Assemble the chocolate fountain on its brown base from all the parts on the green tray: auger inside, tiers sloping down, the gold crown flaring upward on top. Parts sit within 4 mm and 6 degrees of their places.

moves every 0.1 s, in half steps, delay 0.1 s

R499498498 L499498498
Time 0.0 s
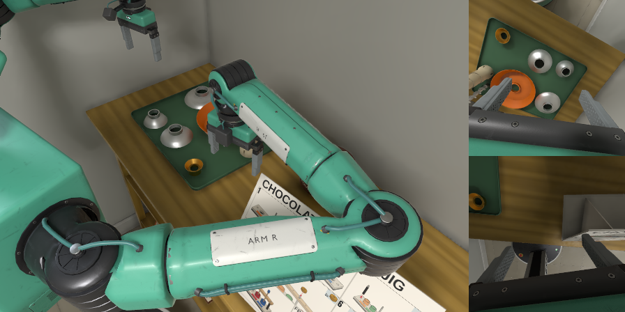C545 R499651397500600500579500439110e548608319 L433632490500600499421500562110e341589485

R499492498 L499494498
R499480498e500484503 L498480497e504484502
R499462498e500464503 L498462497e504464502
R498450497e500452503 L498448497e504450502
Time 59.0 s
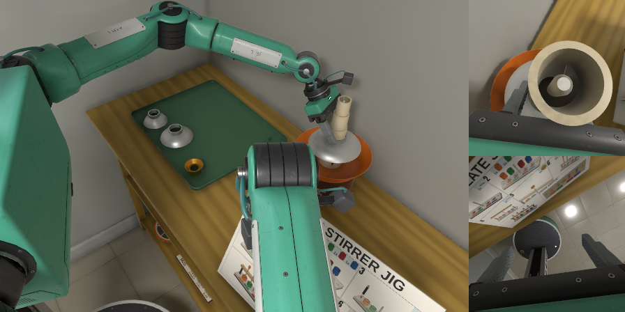C545 R513633322500600500529500404110e508591230 L572670438546581465439501421058e457602475

hold
hold
hold
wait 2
L497498499500500500517
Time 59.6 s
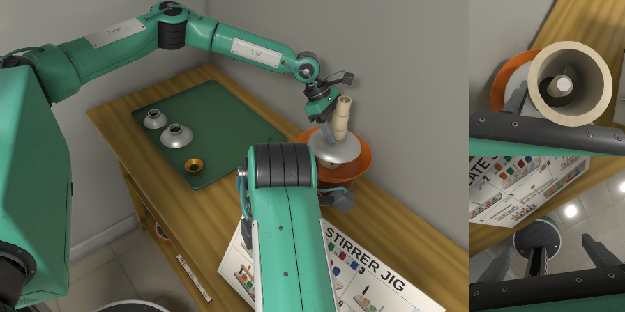C545 R513633322500600500529500404110e508591230 L572670438546582466439501420058e457602475

hold
hold
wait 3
L488484507
L473472514
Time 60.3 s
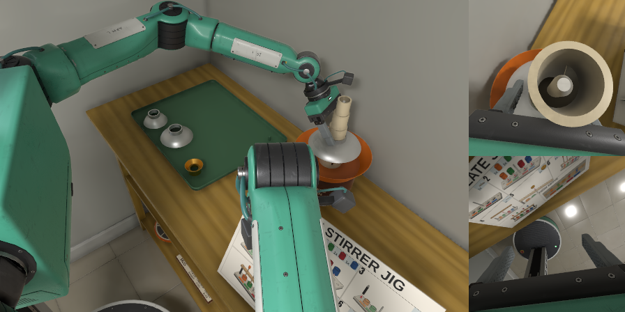C545 R513633322500600500529500404110e508591230 L572670438546582466439501421075e457602475

L453480522500502500500
L437498526500504500500
L419514536500504500500
L406522541501506502500
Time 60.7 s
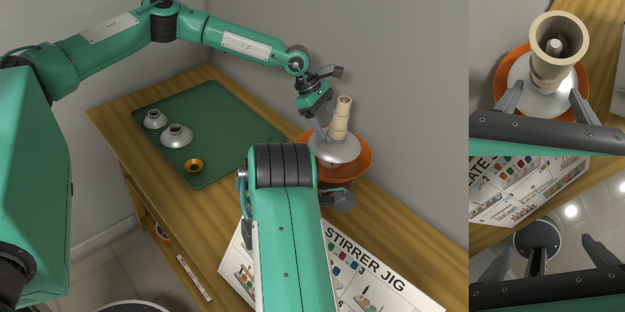C545 R513633322500600500529500404110e508591230 L560668444546582465438501422075e446600484

L400526542501506502500
L400526542501506502500
L400524542500506500500e420506542
L400524542500508500500
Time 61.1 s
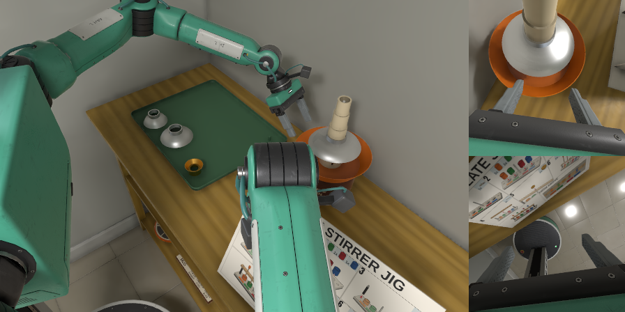C545 R513633322500600500529500404110e508591230 L542673452544582464435501424075e428601494

L402524541501508502500
L399526540499506503500
L401524539499506503500
L400526542501506502503
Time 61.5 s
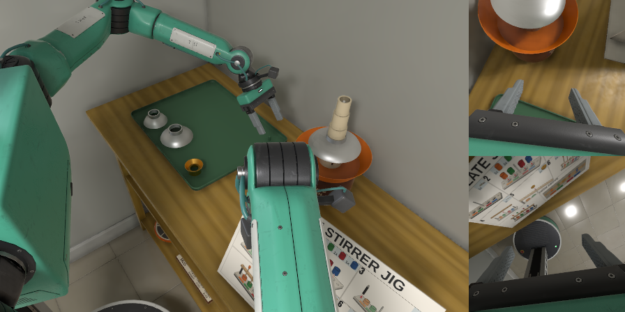C545 R513633322500600500529500404110e508591230 L518679462541583461431501427075e409603500

L402524541501506502500
L399524540501506502500
L399524540501506502500
L402524541501506502500
